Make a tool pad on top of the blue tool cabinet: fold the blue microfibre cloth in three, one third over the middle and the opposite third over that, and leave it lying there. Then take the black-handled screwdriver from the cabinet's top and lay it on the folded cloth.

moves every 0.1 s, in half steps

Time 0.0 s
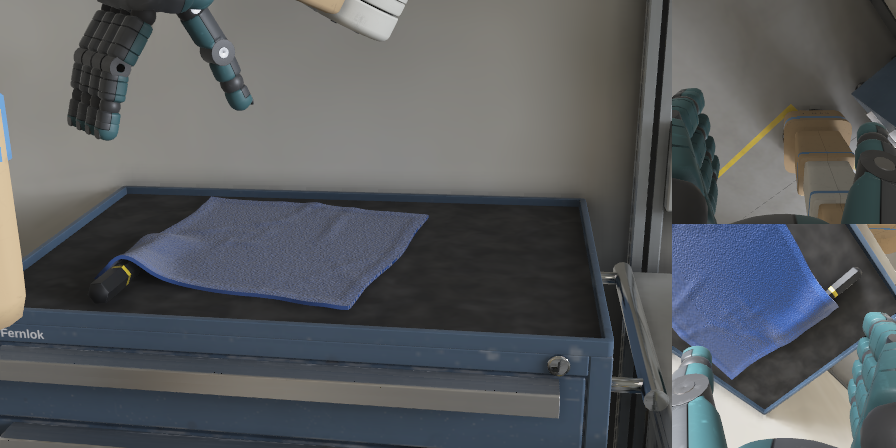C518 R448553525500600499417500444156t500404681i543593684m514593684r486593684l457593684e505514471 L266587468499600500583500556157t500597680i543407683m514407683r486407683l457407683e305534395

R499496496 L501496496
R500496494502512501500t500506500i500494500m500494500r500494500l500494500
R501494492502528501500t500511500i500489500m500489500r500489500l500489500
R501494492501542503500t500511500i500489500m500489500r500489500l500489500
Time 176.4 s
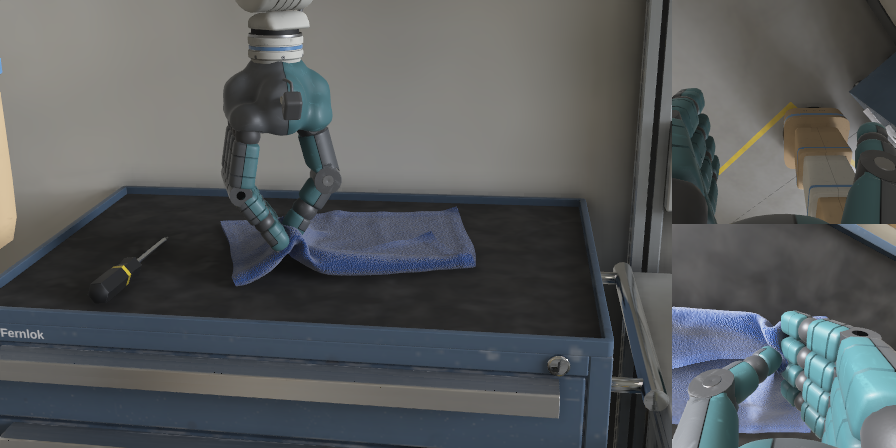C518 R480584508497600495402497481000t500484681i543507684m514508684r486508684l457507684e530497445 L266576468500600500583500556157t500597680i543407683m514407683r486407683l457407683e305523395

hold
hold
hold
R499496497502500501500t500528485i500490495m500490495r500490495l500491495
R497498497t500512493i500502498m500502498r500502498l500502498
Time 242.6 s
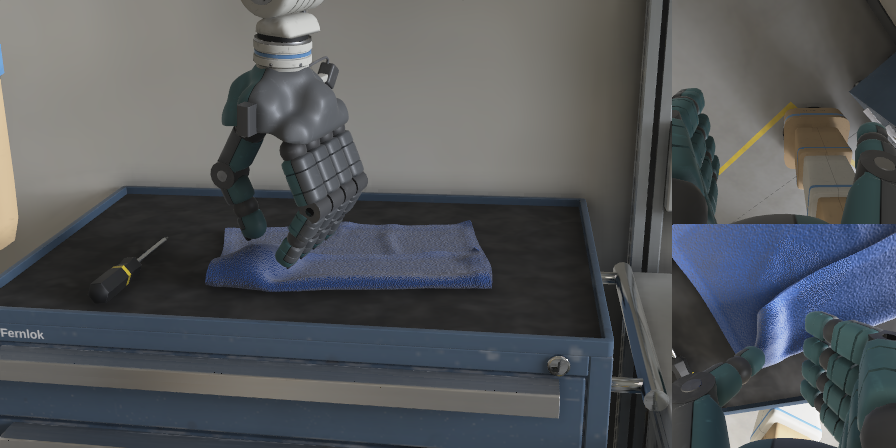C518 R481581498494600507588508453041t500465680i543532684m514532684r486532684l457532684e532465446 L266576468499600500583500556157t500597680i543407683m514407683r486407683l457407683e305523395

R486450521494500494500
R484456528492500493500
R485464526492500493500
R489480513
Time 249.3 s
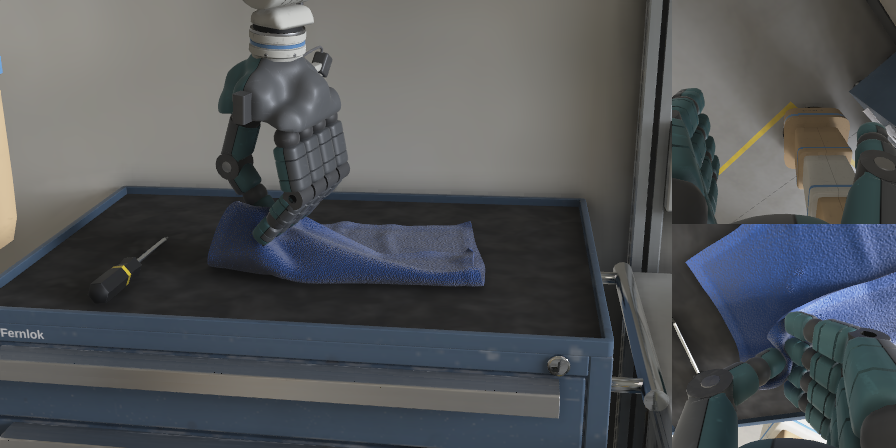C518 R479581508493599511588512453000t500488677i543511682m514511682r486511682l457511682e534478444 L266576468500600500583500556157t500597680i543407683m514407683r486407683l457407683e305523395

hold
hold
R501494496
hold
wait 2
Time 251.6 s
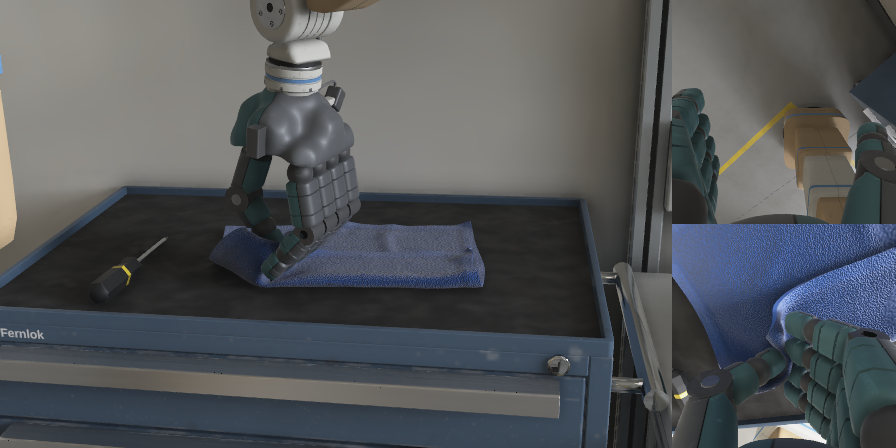C518 R482590501490599506588512453000t500488677i543511682m514511682r486511682l457511682e535486439 L266576468499600500583500556157t500597680i543407683m514407683r486407683l457407683e305523395

R506502487
R500498494498500499500
hold
hold
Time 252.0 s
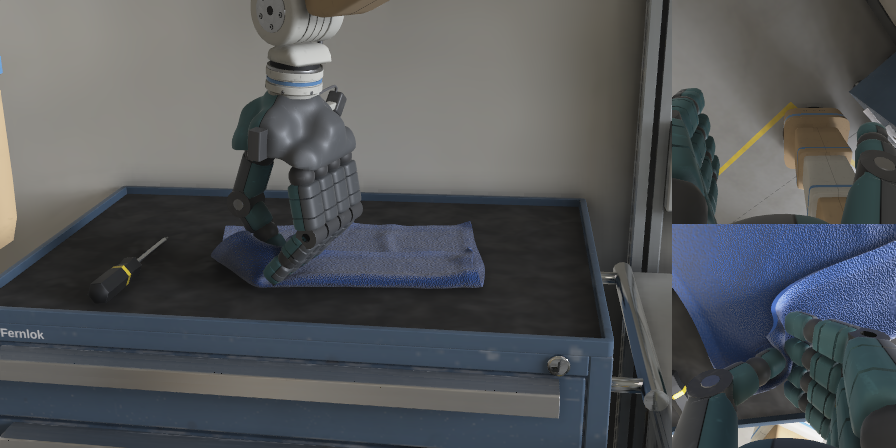C518 R482590500491599505588511453000t500488677i543511682m514511682r486511682l457511682e535488438 L266576468499600500583500556157t500597680i543407683m514407683r486407683l457407683e305523395

R501494496
hold
hold
hold
R499496496501500498500
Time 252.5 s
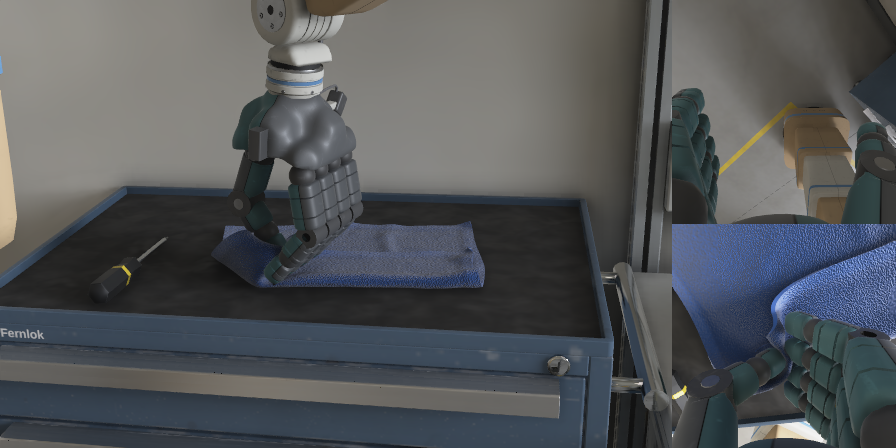C518 R482590500490599505588511453000t500488677i543511682m514511682r486511682l457511682e535488438 L266576468499600500583500556157t500597680i543407683m514407683r486407683l457407683e305523395

R498498499496500492500
R496500501494502487500
R494504500491504482500
R494504500490504480500
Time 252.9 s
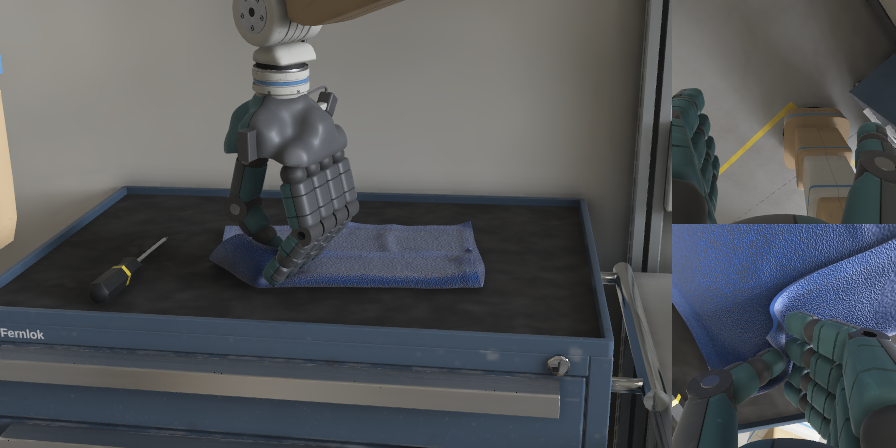C518 R481591501499600500588501452000t500488677i543511682m514512682r486512682l457511682e532499439 L266576468499600500583500556157t500597680i543407683m514407683r486407683l457407683e305523395

R493504502490504480500
R494502500491504484500
hold
R501498496499500496500
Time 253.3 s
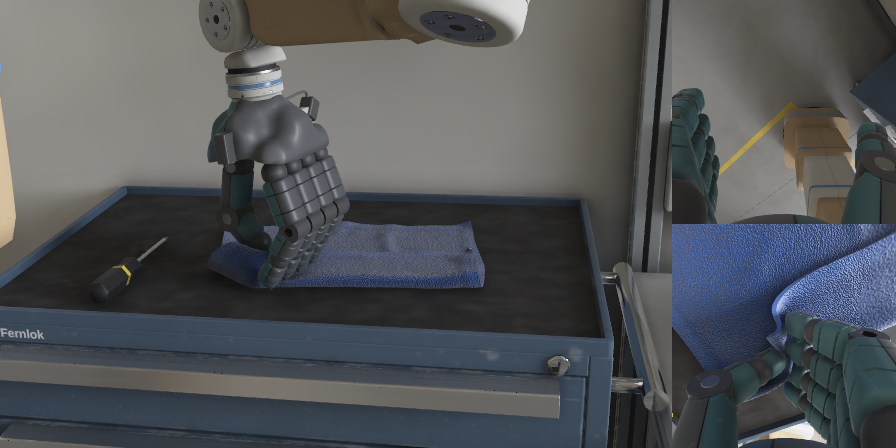C518 R480592502510599494586488450000t500488677i543512682m514512682r486512682l457512682e525512441 L266577468499600500583500556157t500597680i543407683m514407683r486407683l457407683e305523395

hold
hold
hold
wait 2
R501498498
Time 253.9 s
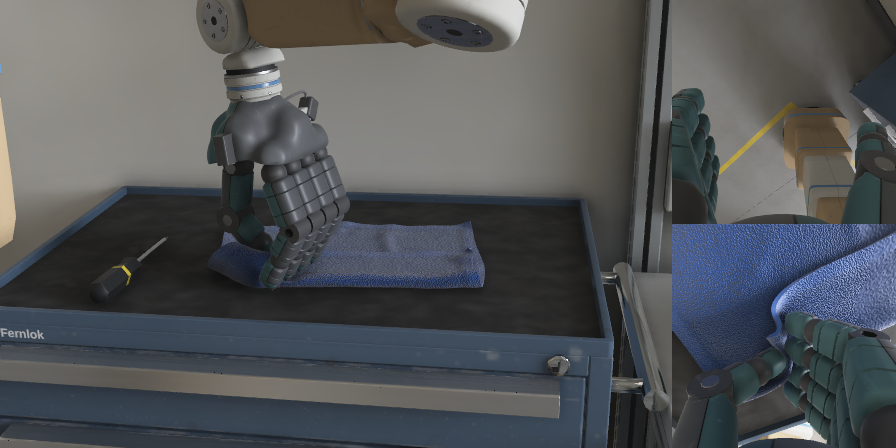C518 R481592502511599494586488451000t500488677i543512682m514512682r486512682l457512682e525513441 L266576468500600500583500556157t500597680i543407683m514407683r486407683l457407683e305523395

hold
R499498497
hold
hold
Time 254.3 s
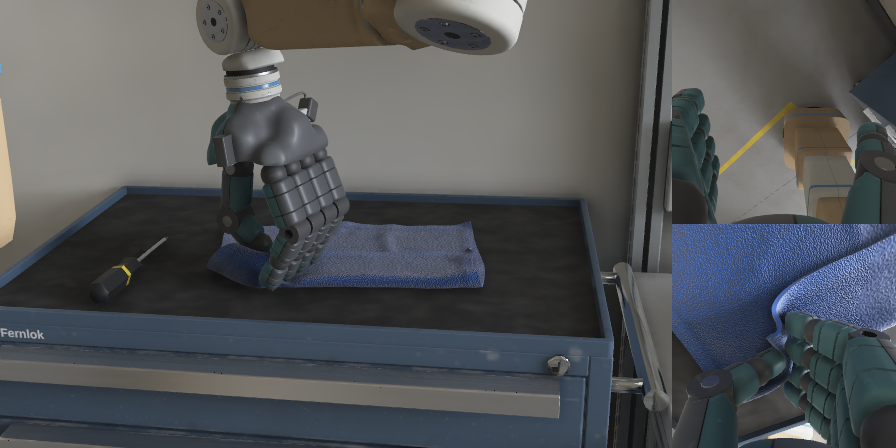C518 R480593502511599494586488451000t500488677i543512682m514512682r486512682l457512682e525514441 L266576468499600500583500556157t500597680i543407683m514407683r486407683l457407683e305523395

hold
R496496501t500516492i500494497m500494497r500494497l500494497
R490496503t500498499i500508500m500508500r500508500l500508500
R491496501t500476503i500523501m500523501r500523501l500523501
R494496500501500503500t500468504i500521502m500521502r500521502l500521502
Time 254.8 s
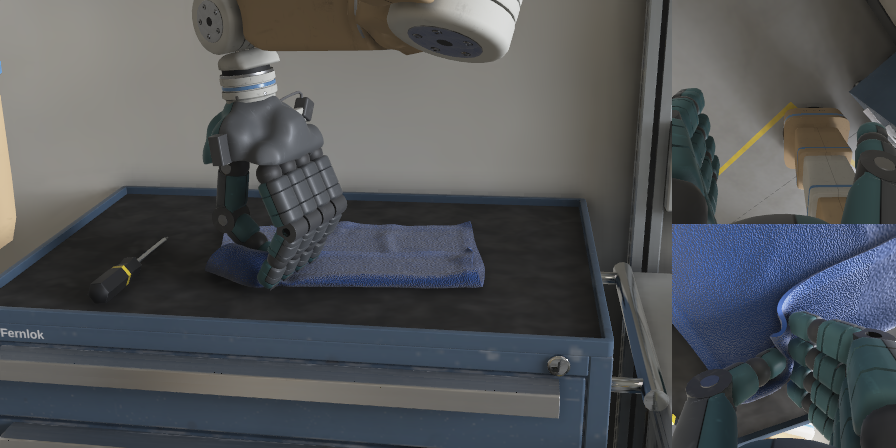C518 R479593503511599494586488451007t500486677i543519682m514519682r486519682l457519682e523515441 L266576468499600500583500556157t500597680i543407683m514407683r486407683l457407683e305523395

R496496501t500465503i500521501m500522501r500522501l500521501
R496496499501500503500t500469501
R496498501503500503500t500475500m500507500r500507500
R496498501t500480500
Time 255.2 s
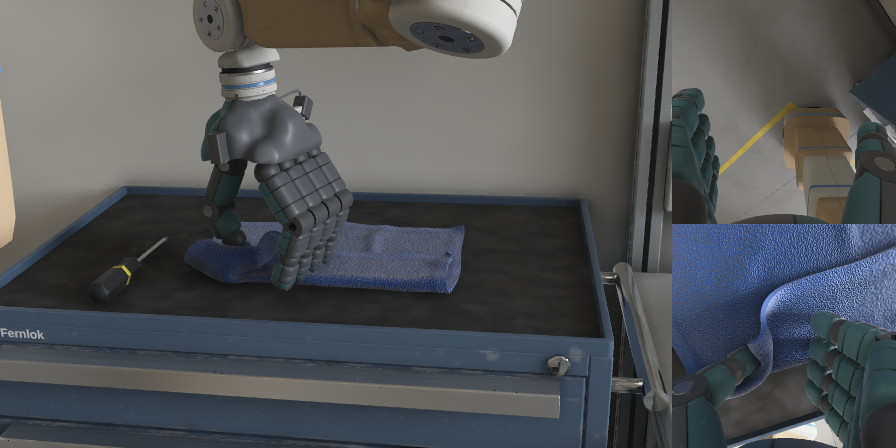C518 R478592503508600495586490450059t500455679i543539683m514539683r486539683l457539683e524514441 L266576468499600500583500556157t500597680i543407683m514407683r486407683l457407683e305523395

R496498501501500503500
R494500500t500503501i500498500m500498500r500498500l500498500
R496500501t500519499i500494499m500494499r500494499l500494499
R494498500502500501500t500532495i500490498m500490498r500490498l500490498
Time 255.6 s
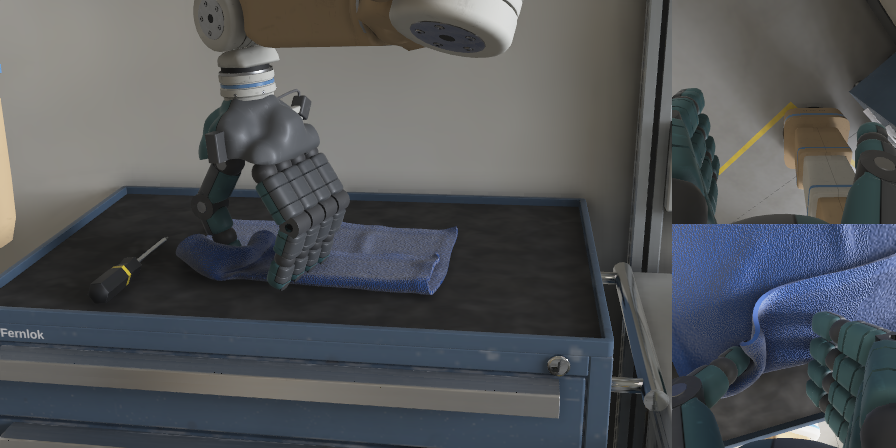C518 R477592504507600496587492450062t500450680i543538683m514538683r486538683l457538683e524515442 L266576468499600500583500556157t500597680i543407683m514407683r486407683l457407683e305523395

Rt500535492i500488498m500488498r500488498l500488498
R499498497500500500500t500525494i500490498m500490498r500490498l500490498
R496496499t500512498i500492500m500492500r500492500l500492500
R494494500501500503500t500501502
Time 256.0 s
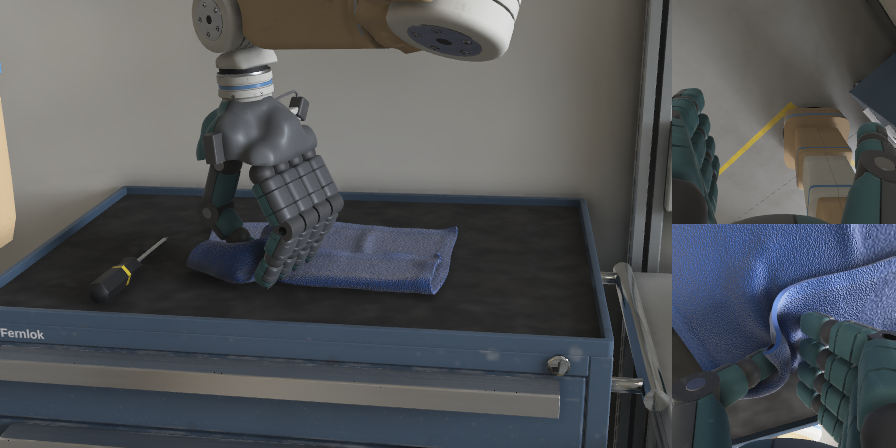C518 R476593505506600496587493450021t500480674i543526681m514526681r486526681l457526681e523515442 L266576468499600500583500556157t500597680i543407683m514407683r486407683l457407683e305523395

R494496500t500494504i500498501m500498501r500498501l500498501
R496496499t500494504i500499501m500499501r500499501l500499501
R498496499t500494503
Rt500495502
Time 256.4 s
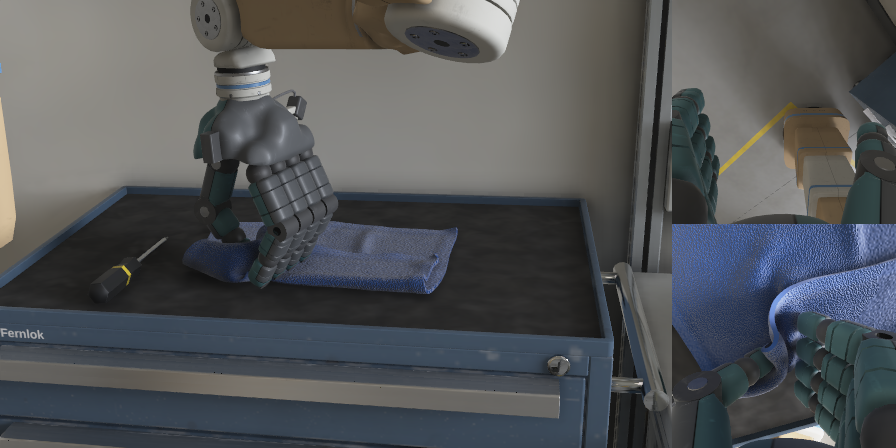C518 R475592505505600497587494450023t500475678i543524682m514524682r486524682l457524682e523516442 L266576468499600500583500556157t500597680i543407683m514407683r486407683l457407683e305523394

Rt500496502
Ri500500501m500500501r500500501l500500501
Rt500497502
Rt500497501
Rt500498501i500499500m500499500r500499500l500499500
R501498496501502503500
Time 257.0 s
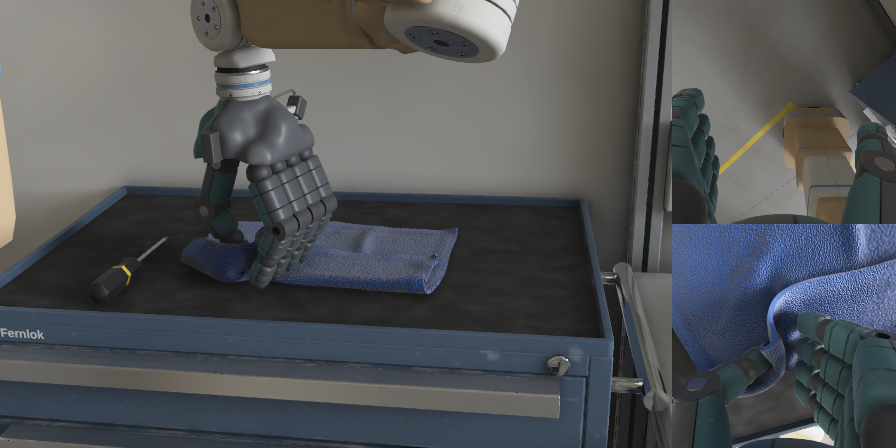C518 R475592505505600497587494450026t500472680i543524683m514524683r486524683l457524683e523515442 L266576468499600500583500556157t500597680i543407683m514407683r486407683l457407683e305523395

R501498496502502507500
R501498496503500510500
R501498496503500510500
hold
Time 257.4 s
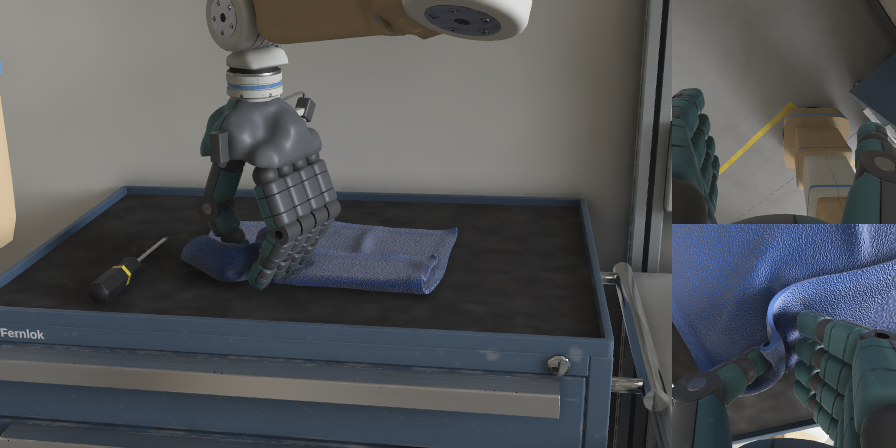C518 R475593505499600499586501450026t500471680i543523683m514523683r486524683l457524683e526511441 L266576468499600500583500556157t500597680i543407683m514407683r486407683l457407683e305523395

hold
hold
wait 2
R501496496502500505500t500499500i500501500m500501500r500501500l500501500
R501496496505498510500t500496500i500505500m500505500r500505500l500505500
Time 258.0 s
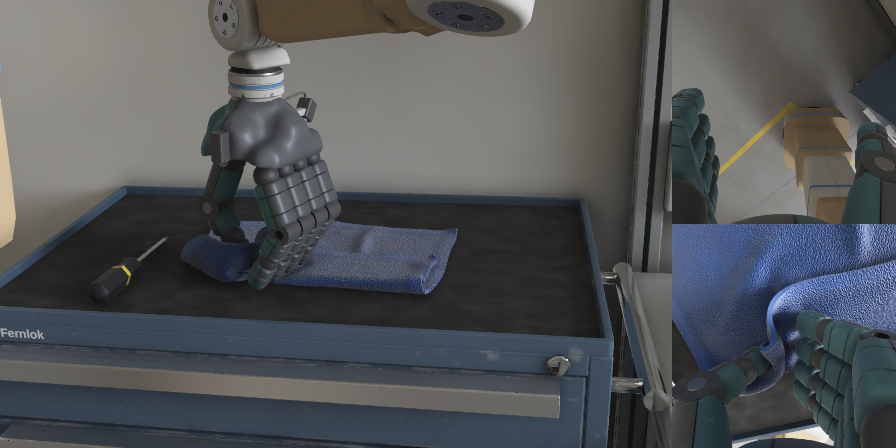C518 R475593505497600499586502449026t500471680i543524683m514524683r486524683l457524683e527509440 L266576468499600500583500556157t500597680i543407683m514407683r486407683l457407683e305523395

R499496497t500493500i500509500m500509500r500509500l500509500
R496496499t500492500i500510500m500510500r500510500l500510500
R496496501i500509500m500509500
R496498501i500507500m500507500
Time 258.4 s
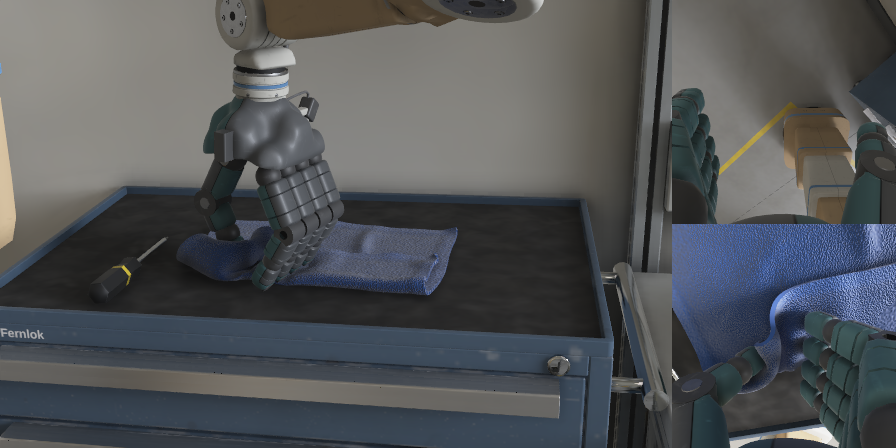C518 R474592506494600501587505450042t500465680i543533683m514533683r486533683l457533683e528508440 L266576468499600500583500556157t500597680i543407683m514407683r486407683l457407683e305523395

R496498499
R496496499
hold
hold
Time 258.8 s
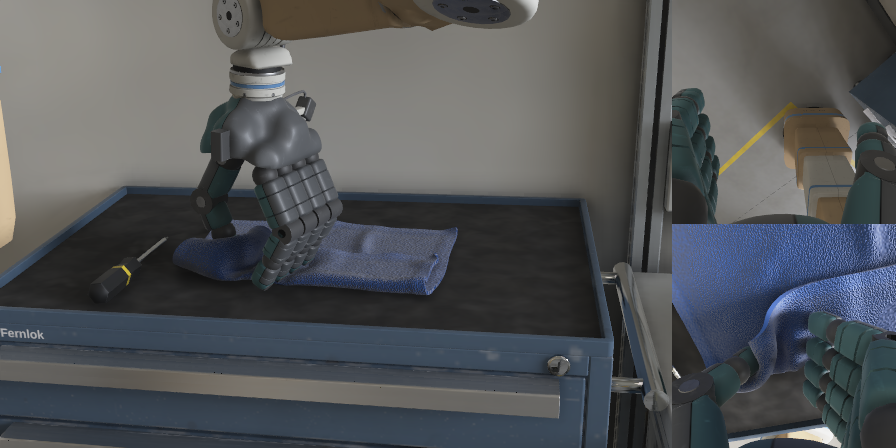C518 R474592506494600501587505450047t500463680i543535683m514535683r486535683l457535683e527509440 L266576468499600500583500556157t500597680i543407683m514407683r486407683l457407683e305523395

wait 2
Rt500498500i500503500m500503500r500501500l500501500
R496498499500502500500t500493500i500509500m500509500r500506500l500506500
R496498501500504500500t500487500i500516500m500516500r500511500l500511500
R496496501500504500500t500484500i500521500m500521500r500514500l500514500
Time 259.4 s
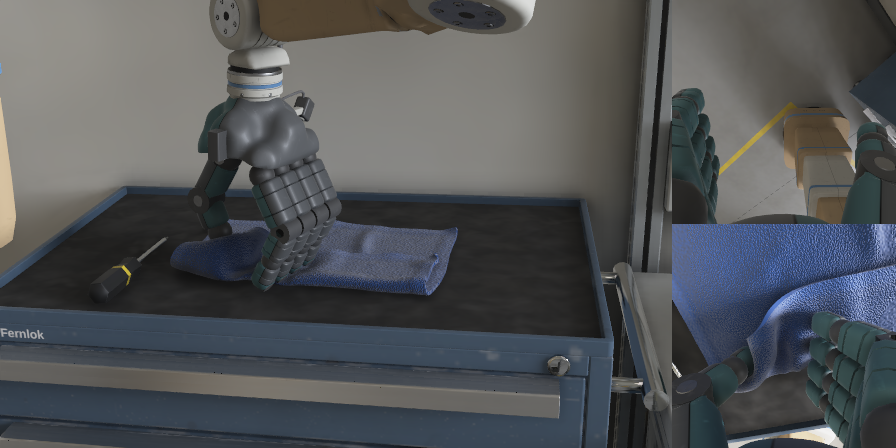C518 R473592507494600501586505449057t500459680i543541683m514541683r486541683l457541683e527510441 L266576468499600500583500556157t500597680i543407683m514407683r486407683l457407683e305523395

R496496499500504500500i500520499m500520499
R496498501500504500500t500492500i500516499m500516499
R497498501500504500500
R497496501500504500500i500508500m500508500
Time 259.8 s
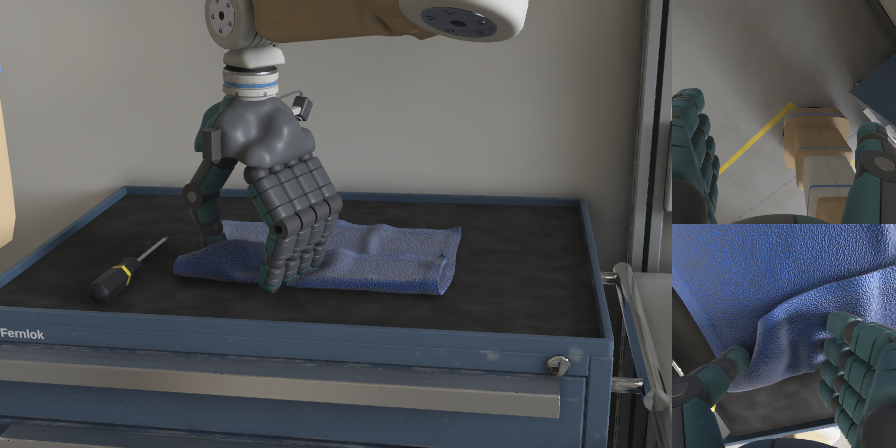C518 R472592507495600500584505447082t500447680i543555683m514555683r486555683l457555683e525512441 L266576468499600500583500556157t500597680i543407683m514407683r486407683l457407683e305523395

R497496501500504500500i500506500m500506500
R495498502500504500500t500504500i500501501m500501501r500498501l500498501
R495498502500504500500t500510499i500496500m500496500r500495500l500495500
R495496502502504501500t500499500i500497500m500497500r500497500l500497500
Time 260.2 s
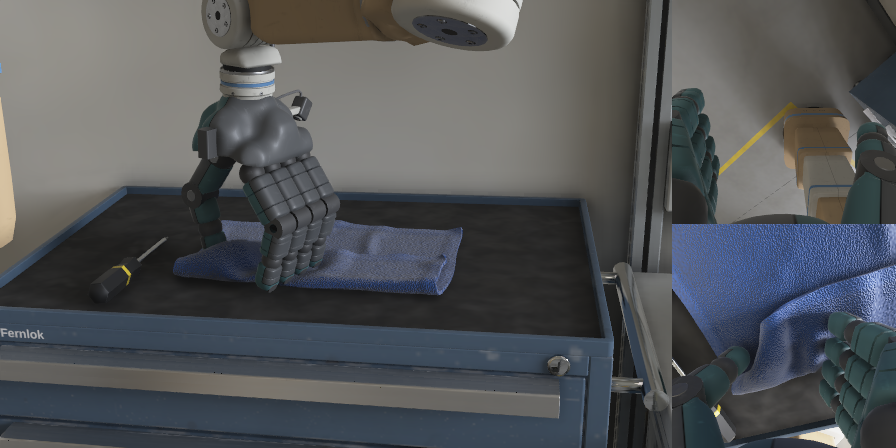C518 R471592508496600500583504444080t500449680i543555683m514555683r486555683l457555683e524513442 L266576468499600500583500556157t500597680i543407683m514407683r486407683l457407683e305523395

R496496501502504501500t500502500i500499500m500499500r500499500l500499500
R496498499t500495500i500497500m500497500r500497500l500497500
Ri500496500m500496500
hold
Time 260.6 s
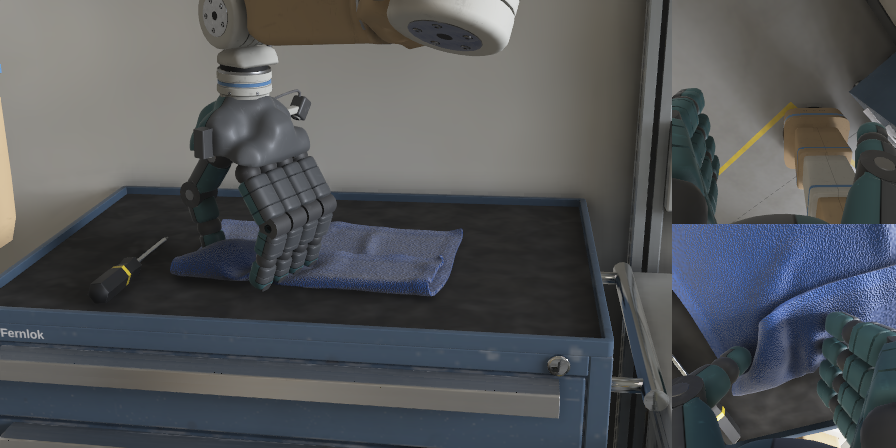C518 R470592509496600501582504443078t500450680i543553683m514553683r486553683l457553683e523514442 L266576468499600500583500556157t500597680i543407683m514407683r486407683l457407683e305523395

Ri500496500m500496500r500498500
hold
Rt500503500i500496500m500496500r500497500l500497500
R502496494t500509500i500492500m500492500r500492500l500492500
R503496492499498502500t500512500i500488500m500488500r500488500l500488500
R505496493501496503500t500512500i500488500m500488500r500488500l500488500
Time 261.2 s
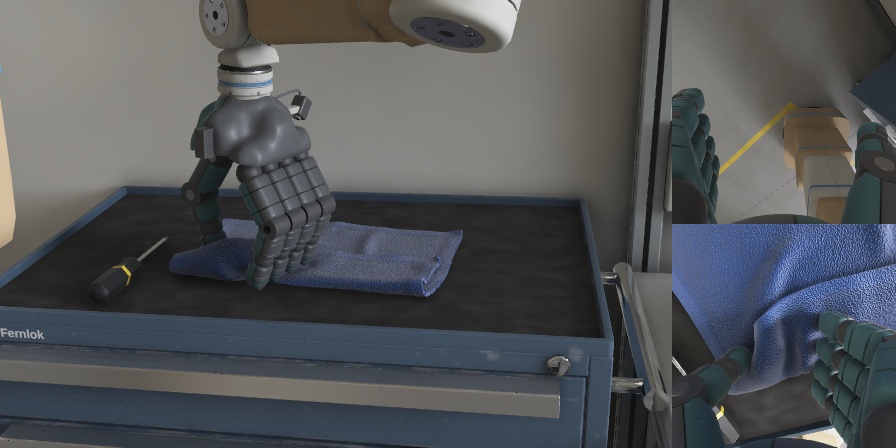C518 R471592509495600500582504443066t500452680i543544683m514544683r486544683l457544683e524513442 L266576468499600500583500556157t500597680i543407683m514407683r486407683l457407683e305523395

R505496493501496503500t500512500i500488500m500488500r500488500l500488500
R505496491501496503500t500506500i500498500m500498500r500498500l500498500
R505496491502496501500t500518496i500493499m500493499r500493499l500493499
R505498493500496500500t500528491i500488497m500488497r500488497l500488497
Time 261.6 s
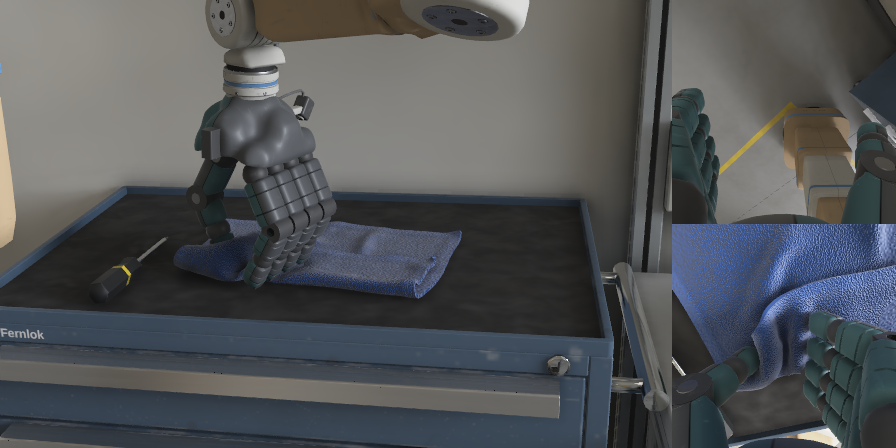C518 R472592508494600501584505446047t500463680i543536683m514536683r486536683l457536683e526511441 L266576468499600500583500556157t500597680i543407683m514407683r486407683l457407683e305523395

R505498493499496502500t500529490i500486497m500486497r500486497l500486497
R505496493t500521493i500489498m500489498r500489498l500489498
R505496491502496501500t500509498i500493499m500493499r500493499l500493499
R505496491502496501500t500500503i500496501m500496501r500496501l500496501
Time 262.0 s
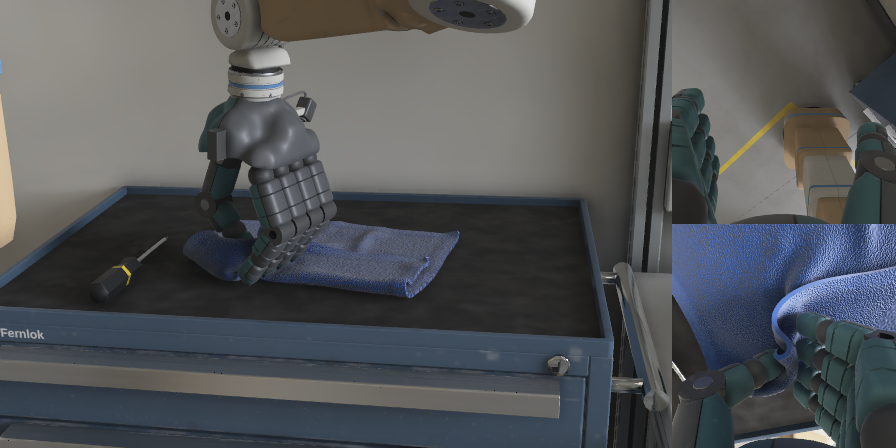C518 R473592507494600501585506448009t500487673i543522681m514522681r486522681l457522681e527509441 L266576468499600500583500556157t500597680i543407683m514407683r486407683l457407683e305523395

R505494493502496501500t500494504i500499501m500499501r500499501l500499501
R505494493t500493505i500500502m500500502r500500502l500500502
R505496493499498502500t500493504
R504498495499498502500t500494503i500501501m500501501r500501501l500501501
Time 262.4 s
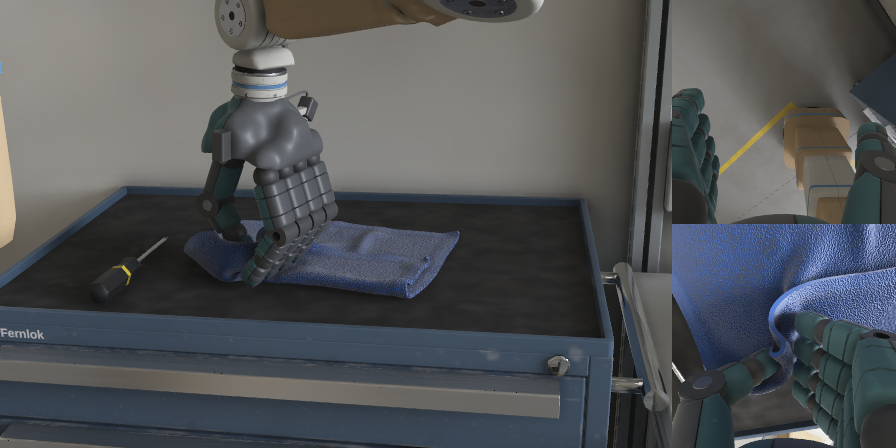C518 R474592506493600501586507450015t500481677i543522683m514522683r486522683l457522683e528507440 L266576468500600500583500556157t500597680i543407683m514407683r486407683l457407683e305523395

hold
R501496496
Rt500497501
hold
R499498496499500497500
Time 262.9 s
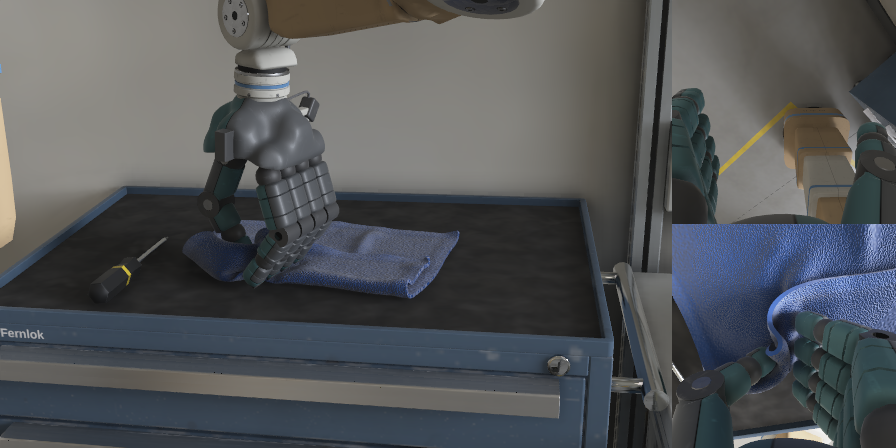C518 R474592506493600501587507450019t500477679i543522683m514522683r486522683l457522683e529507440 L266576468499600500583500556157t500597680i543407683m514407683r486407683l457407683e305523395

R499498496498500495500t500498501
R499498497498500495500
R499500497498500495500
hold
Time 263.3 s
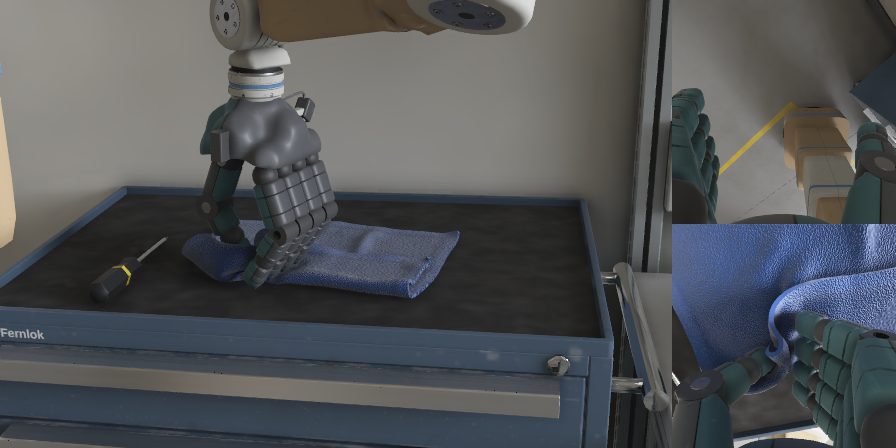C518 R474593506496600499587503450020t500476680i543522683m514522683r486522683l457522683e526511441 L266576468499600500583500556157t500597680i543407683m514407683r486407683l457407683e305523395

hold
hold
hold
R498498499501502498500t500497501i500502501m500502501r500502501l500502501
R496498501t500492501i500507501m500507501r500507501l500507501
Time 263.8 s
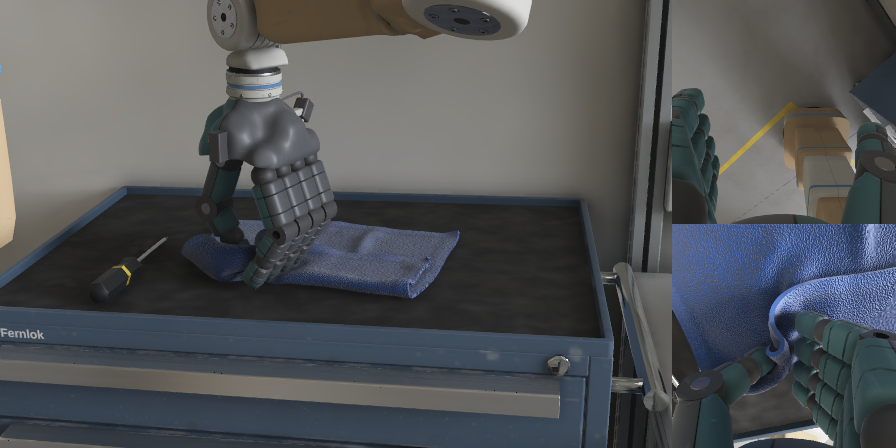C518 R474593506497600499587502450021t500476680i543522683m514522683r486522683l457522683e526512441 L266576468499600500583500556157t500597680i543407683m514407683r486407683l457407683e305523395

R496498501498504499500t500486501i500513501m500513501r500513501l500513501
R496498501498504499500t500485500i500514500m500514500r500514500l500514500
R496498501t500486500i500512500m500512500r500510500l500510500
R496498501501504498500t500488500i500509500m500509500
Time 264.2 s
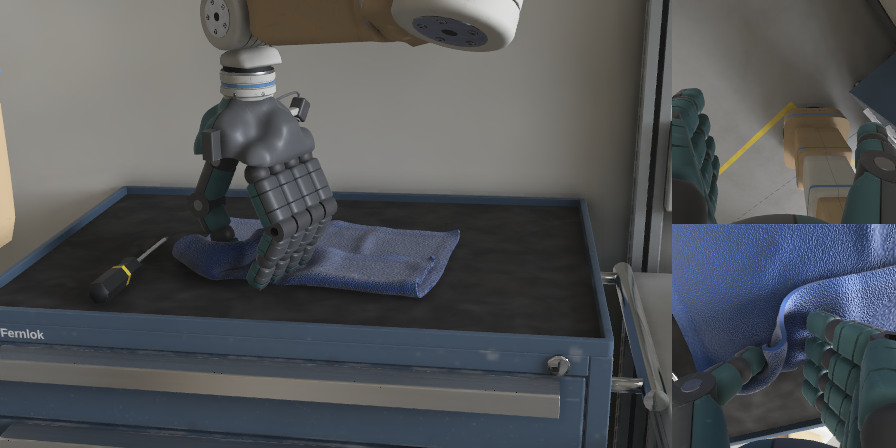C518 R473593507498600498586501448046t500464680i543535683m514535683r486535683l457535683e524514442 L266576468499600500583500556157t500597680i543407683m514407683r486407683l457407683e305523395

R496498501t500490500i500506500m500506500
R496498501498504499500i500505500m500505500
R497498501498504499500
R496498501501504498500t500503500i500499500m500499500r500498500l500498500
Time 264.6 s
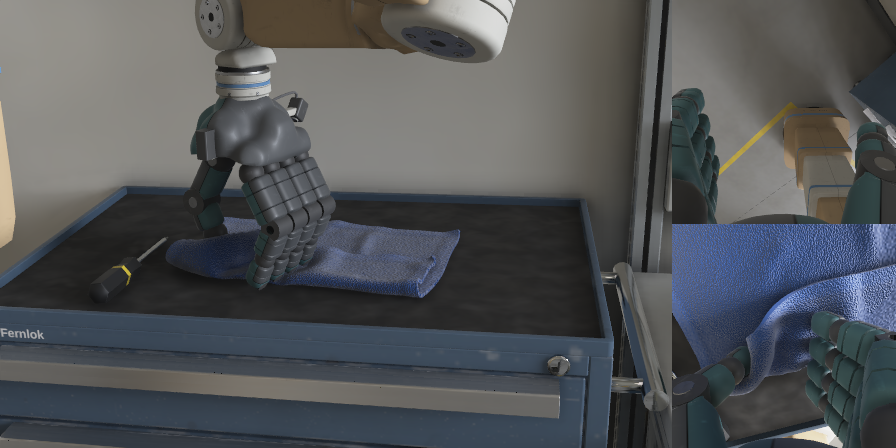C518 R472593508499600497584499446057t500456680i543539683m514539683r486539683l457539683e522516443 L266576468499600500583500556157t500597680i543407683m514407683r486407683l457407683e305523395

R496498501501504498500t500512498i500495499m500495499r500495499l500495499
R496498501t500521495i500491498m500491498r500491498l500491498
R498498499500502500500t500524494i500490498m500490498r500490498l500490498
R499498497t500516496
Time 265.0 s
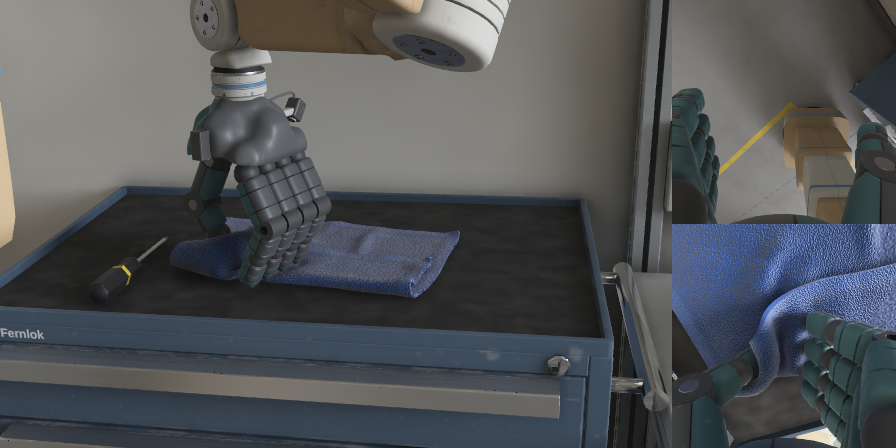C518 R471593508500600497583498444035t500470677i543532682m514532682r486532682l457532682e521517443 L266576468499600500583500556157t500597680i543407683m514407683r486407683l457407683e305523395

Rt500506500i500496500m500496500r500496500l500496500
Rt500499502i500497501m500497501r500497501l500497501
Rt500495503i500499501m500499501r500499501l500499501
Ri500499501m500499501r500499501l500499501
Rt500496502
hold
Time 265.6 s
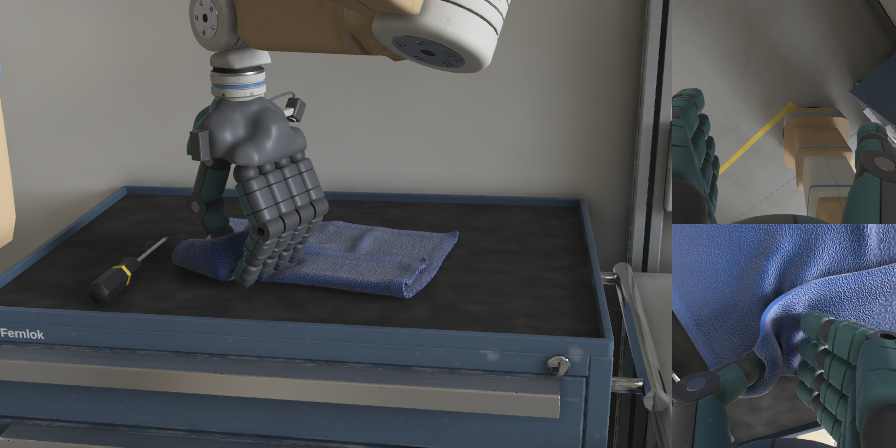C518 R471593508500600497583498444029t500473679i543527683m514527683r486527683l457527683e521518443 L266576468499600500583500556157t500597680i543407683m514407683r486407683l457407683e305523395

Rt500497501
R501496496t500497501
R506492494499498502500t500496501i500501500m500501500r500501500l500501500
R510488491501496503500t500494502i500504501m500504501r500504501l500504501
R512486489502496501500t500493501i500505501m500505501r500505501l500505501
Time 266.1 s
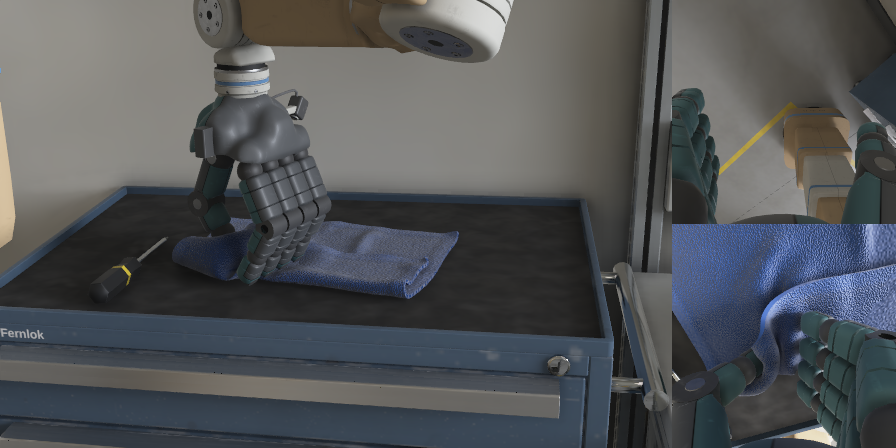C518 R472592508500600498584499445032t500470680i543528683m514528683r486528683l457528683e523515443 L266576468499600500583500556157t500597680i543407683m514407683r486407683l457407683e305523395

R512486489502496501500
R511484491
R511482491500498500500t500498500i500501500m500501500r500501500l500501500
R509482493
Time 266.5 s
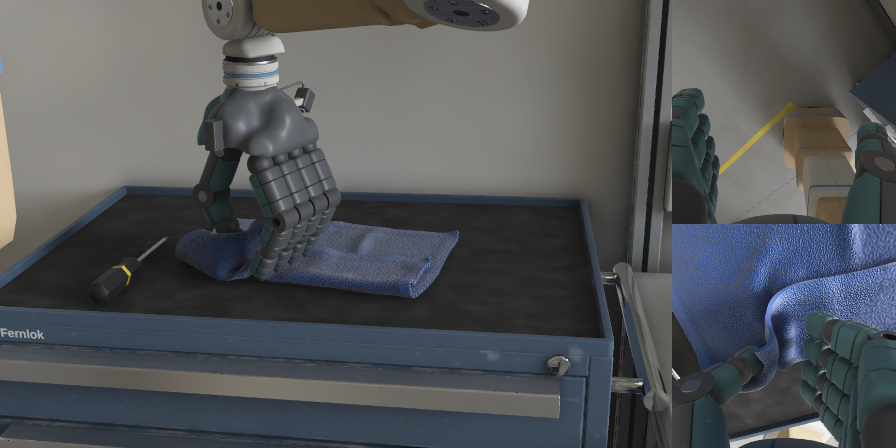C518 R475589506499600498585500447041t500465680i543532684m514532684r486532684l457532684e526509443 L266576468500600500583500556157t500597680i543407683m514407683r486407683l457407683e305523394

R506482494
R506480494
R507482492
R505488493
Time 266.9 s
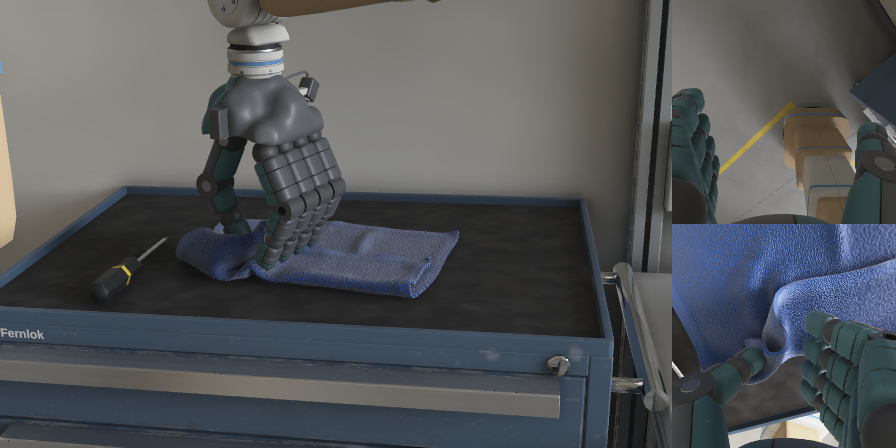C518 R476586505500600498585499447042t500465680i543532684m514532684r486532684l457532684e529503443 L266576468500600500583500556157t500597680i543407683m514407683r486407683l457407683e305523395

hold
hold
hold
hold
hold
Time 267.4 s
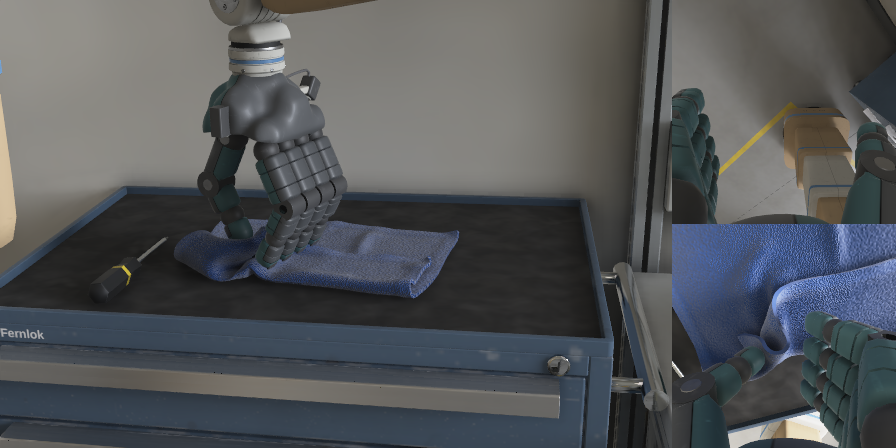C518 R476586505499600498585499447042t500465680i543532684m514532684r486532684l457532684e529502443 L266576468499600500583500556157t500597680i543407683m514407683r486407683l457407683e305523395

R490480503502494501500t500498500i500503500m500503500r500503500l500503500
R480464510502488501500t500493500i500507500m500507500r500507500l500507500
R475460510503480499500
R478466507503472499500t500495500
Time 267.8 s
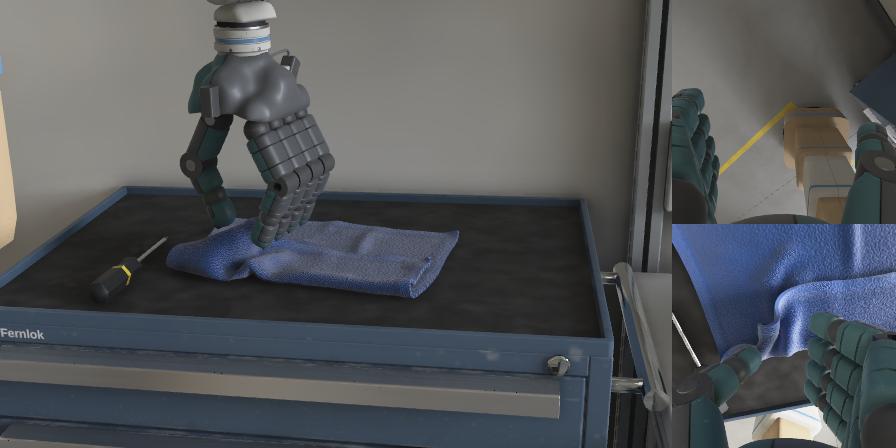C518 R472580508500600499591500458052t500460680i543538684m514538684r486538684l457538684e528501446 L266577468499600500583500556157t500597680i543407683m514407683r486407683l457407683e305523394

R484474503502456501500
R489480501502440501500
R492486497502430501500
R495488496500428500500
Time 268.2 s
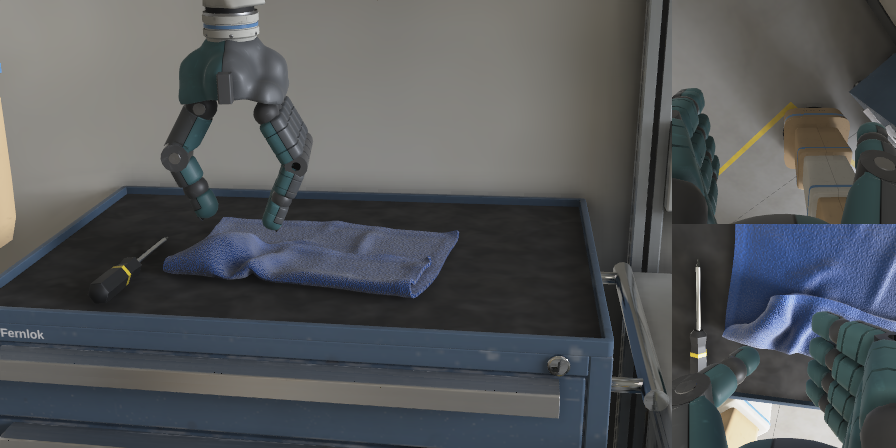C518 R470577508499600500600501503054t500459680i543539684m514539684r486539684l457539684e527499448 L266576468499600500583500556157t500597680i543407683m514407683r486407683l457407683e305523394

R495490496500426500500
R495490496500426500500
R496490494501426498500
R496490494503426499500
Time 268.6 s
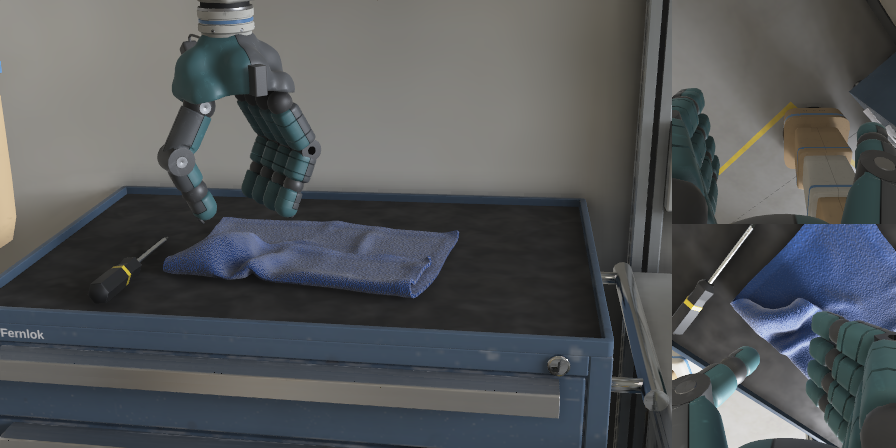C518 R468576508500600500582500557054t500459680i543539684m514539684r486539684l457539684e527499448 L266577468500600500583500556157t500597680i543407683m514407683r486407683l457407683e305523394

R496490494500426500500
R496492494500426500500
R496492494500426500500
R496492494501428498500
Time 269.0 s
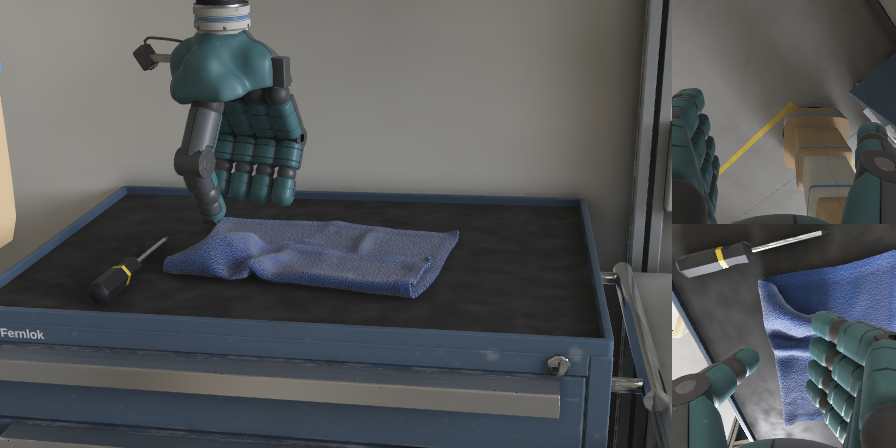C518 R467575508499600500538500592054t500459680i543539684m514539684r486539684l457539684e527499449 L266576468499600500583500556157t500597680i543407683m514407683r486407683l457407683e305523394

R498492495501426498500
R496494494500426500500
R496494494500426500500
R498494495500426500500
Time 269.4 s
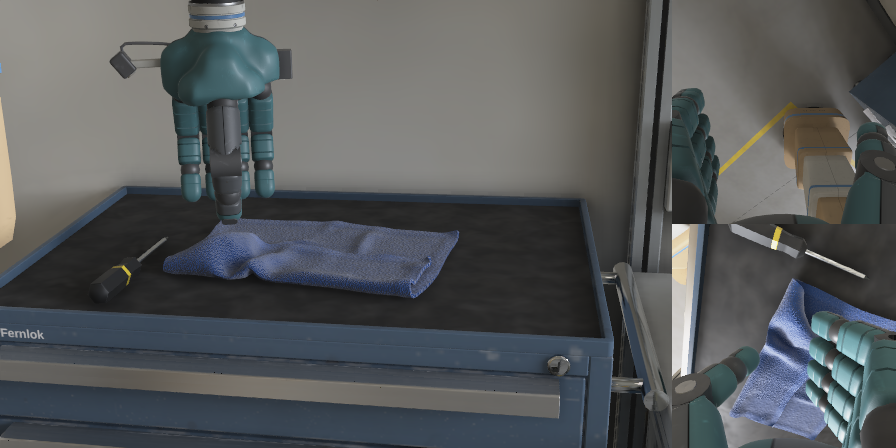C518 R466574507499600500482500598054t500459680i543539684m514539684r486539684l457539684e526500449 L266576468499600500583500556157t500597680i543407683m514407683r486407683l457407683e305523394

R498494495501426498500
R497494497503428499500
R495494496502428501500
R496494494500426500500
